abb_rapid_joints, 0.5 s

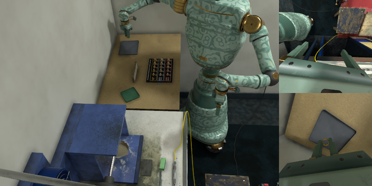R joints 114 119 -126 76 -120 84 129, 121 -717 103, -1 0 -100, 20 98 0, 22. L joints 38 43 -40 110 106 -135 26, 414 263 139, 0 0 -100, 93 37 0, 110. Torso joints 429. Base. Camera 1426 642 1358, -49 -49 -72, -63 77 -10
T_ROB_R: MoveAbsJ [113.7,118.5,-125.8,76.5,-120.0,84.2,129.4], vmax, fine, tool0;
T_ROB_R: g_MoveTo 21.9;
T_ROB_L: MoveAbsJ [38.2,43.2,-40.2,109.7,106.0,-134.6,26.0], vmax, fine, tool0;
T_ROB_L: g_MoveTo 110.0;
Set_torso [429.1];
Set_base [0.0,0.0,0.0];

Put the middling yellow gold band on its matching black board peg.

T_ROB_R: MoveAbsJ [91.6,112.2,-121.0,76.3,-99.6,69.1,134.0], vmax, fine, tool0;
T_ROB_R: g_MoveTo 0.0;
T_ROB_L: MoveAbsJ [37.8,43.0,-39.8,109.6,105.8,-134.8,25.9], vmax, fine, tool0;
Set_torso [430.5];
Set_base [-0.1,-0.2,0.0];
